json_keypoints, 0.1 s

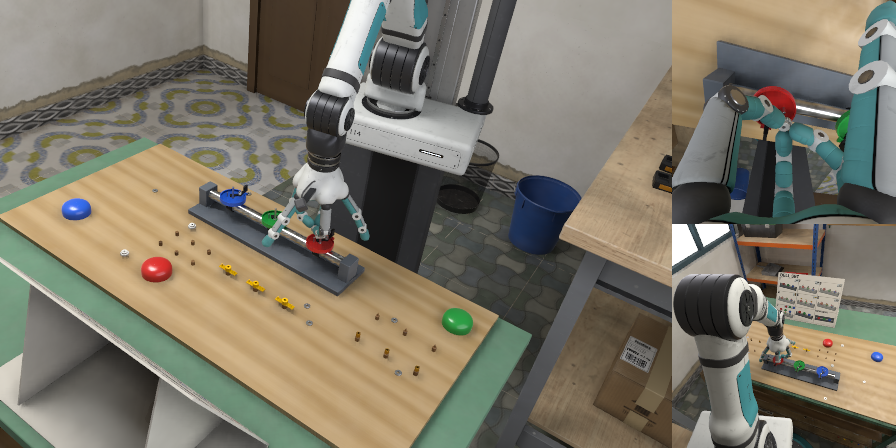R 483 -19 101, 0 0 -100, -81 -59 0, 11, tips 0 -13 132, 102 -33 139, 8 11 132, -8 11 133, -93 -31 143. Base. Camera 1396 268 812, -78 -21 -58, -34 93 12
{"arm": {"points": [482.8, -19.2, 220.8, 495.1, -10.2, 100.8, 470.2, -28.1, 100.8], "thumb": [0.0, -12.9, 132.5], "index": [101.7, -33.2, 138.7], "middle": [7.9, 11.0, 132.3], "ring": [-8.1, 10.9, 132.7], "little": [-93.5, -30.5, 143.3]}, "base": [0.0, 0.0, 0.000]}

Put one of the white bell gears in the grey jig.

{"arm": {"points": [482.3, -18.9, 210.7, 490.4, -13.0, 90.7, 474.2, -24.7, 90.7], "thumb": [0.0, -10.3, 129.8], "index": [101.2, -33.1, 138.6], "middle": [5.5, 7.6, 129.5], "ring": [-6.2, 9.0, 131.2], "little": [-94.0, -30.7, 142.8]}, "base": [0.0, 0.1, 0.000]}
